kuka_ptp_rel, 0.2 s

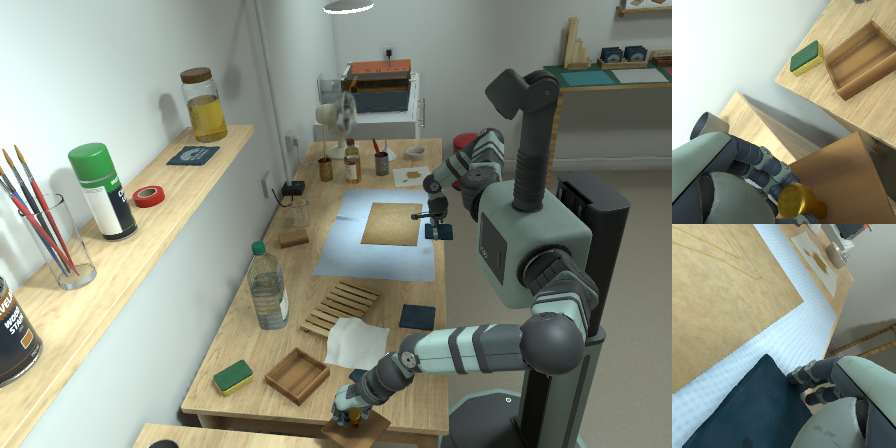R joints 80 122 61 119 65 48 14, 77 -580 789, -4 1 -100, -30 -95 0, 81, tips 13 -14 101, 18 93 102, 6 95 103, -11 93 100. L joints 133 51 33 109 29 0 -59, 527 255 950, -1 0 -100, -92 40 1, 20, tips 13 -23 104, 18 -56 105, 3 -55 104, -10 -52 102. Torso joints 727. Base. Camera 570 905 1858, -7 -84 -54, -98 15 -10

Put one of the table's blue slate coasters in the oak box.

R: PTP_REL {A1 0.02, A2 -0.09, A3 0.06, A4 -0.16, A5 0.25, A6 -0.25, A7 0.17}
R: GRIP(80.4)
R: SET_thumb({thumb_x 0.4, thumb_y 2.0, thumb_z 0.8})
R: SET_index({index_x 0.5, index_y -1.3, index_z 0.0})
R: SET_middle({middle_x 0.1, middle_y -1.6, middle_z 1.0})
R: SET_ring({ring_x 0.0, ring_y -0.2, ring_z 0.0})
L: GRIP(5.7)
